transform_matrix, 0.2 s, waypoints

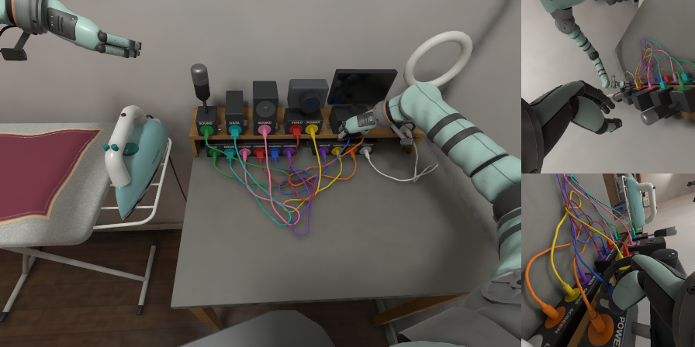R 534 -448 111, 42 -13 -90, 28 96 0, 0, tips 18 30 90, 20 43 92, 5 37 55. L 634 47 382, 53 -66 -53, 78 63 0, 20, tips 13 -23 105, 18 -55 105, 4 -56 105. Base. Head -19 46. Camera 117 -27 606, 57 -22 -79, -32 -95 3
right matrix: -0.863 0.277 0.423 0.534 0.247 0.961 -0.125 -0.448 -0.441 -0.004 -0.898 0.111; gripper: 0.000; thumb: 0.018 0.030 0.090; index: 0.020 0.043 0.092; middle: 0.005 0.037 0.055
left matrix: -0.332 0.779 0.531 0.634 0.416 0.627 -0.659 0.047 -0.846 0.002 -0.532 0.382; gripper: 0.020; thumb: 0.013 -0.023 0.105; index: 0.018 -0.055 0.105; middle: 0.004 -0.056 0.105
base: 0.000 0.000 0.000
head: -0.332 0.811

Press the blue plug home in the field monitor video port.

right matrix: -0.864 0.276 0.422 0.531 0.246 0.961 -0.125 -0.448 -0.440 -0.004 -0.898 0.109; gripper: 0.001; thumb: 0.015 0.035 0.088; index: 0.018 0.038 0.088; middle: 0.005 0.037 0.054
left matrix: -0.334 0.779 0.530 0.637 0.416 0.627 -0.659 0.046 -0.846 0.001 -0.533 0.380; index: 0.018 -0.056 0.106
base: 0.001 0.000 0.001
